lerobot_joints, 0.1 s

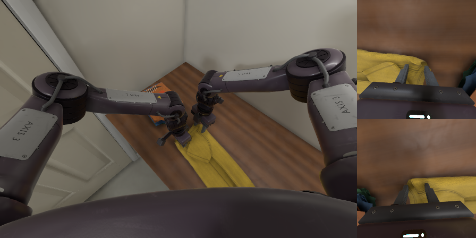R joints 83 21 -124 72 -53 11 21, 500 -143 22, -10 6 -99, -83 -55 5, 43. L joints 77 4 -117 77 -54 -6 107, 432 -44 21, 2 -11 -99, 84 55 -4, 41. Torso joints 824. Base. Camera 126 -7 720, 52 -4 -85, -8 -100 0
{"right_j1.pos": 82.8, "right_j2.pos": 21.1, "right_j3.pos": -124.3, "right_j4.pos": 71.9, "right_j5.pos": -53.1, "right_j6.pos": 10.6, "right_j7.pos": 21.1, "right_grip.pos": 39, "left_j1.pos": 77.2, "left_j2.pos": 3.8, "left_j3.pos": -117.3, "left_j4.pos": 77.3, "left_j5.pos": -53.5, "left_j6.pos": -6.3, "left_j7.pos": 107.4, "left_grip.pos": 37, "t1.pos": 823.6, "forward.pos": 0.0, "left.pos": 0.0, "turn_left.pos": 0.0}

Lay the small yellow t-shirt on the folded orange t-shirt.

{"right_j1.pos": 82.7, "right_j2.pos": 21.2, "right_j3.pos": -124.3, "right_j4.pos": 72.0, "right_j5.pos": -53.0, "right_j6.pos": 10.6, "right_j7.pos": 21.2, "right_grip.pos": 39, "left_j1.pos": 77.2, "left_j2.pos": 3.8, "left_j3.pos": -117.3, "left_j4.pos": 77.2, "left_j5.pos": -53.5, "left_j6.pos": -6.3, "left_j7.pos": 107.4, "left_grip.pos": 37, "t1.pos": 823.6, "forward.pos": 0.0, "left.pos": 0.0, "turn_left.pos": 0.0}
